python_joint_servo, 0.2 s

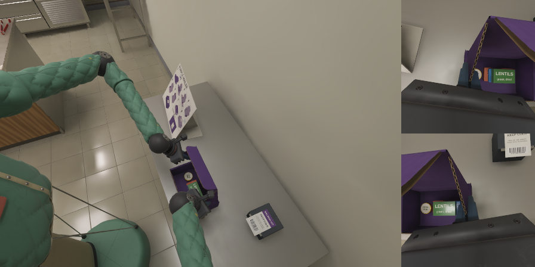R joints 74 45 -108 122 28 -68 86, 674 -123 952, 54 7 -84, 15 -99 2, 2. L joints 65 47 -97 122 27 -70 79, 678 124 951, 55 -8 -83, -16 -99 -2, 2. Torso joints 870. Base. Camera 529 -333 1814, 25 53 -81, 91 -41 2
right.servo_j([1.294, 0.786, -1.880, 2.130, 0.497, -1.182, 1.505])
right.gripper.move(0.002)
left.servo_j([1.129, 0.814, -1.686, 2.124, 0.472, -1.224, 1.375])
left.gripper.move(0.002)
torso.move(0.870)
base.move(0.000, 0.000, 0.000)

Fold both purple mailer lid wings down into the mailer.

right.servo_j([1.247, 0.750, -1.852, 2.134, 0.417, -1.296, 1.673])
right.gripper.move(0.000)
left.servo_j([1.084, 0.775, -1.661, 2.126, 0.388, -1.330, 1.536])
left.gripper.move(0.000)
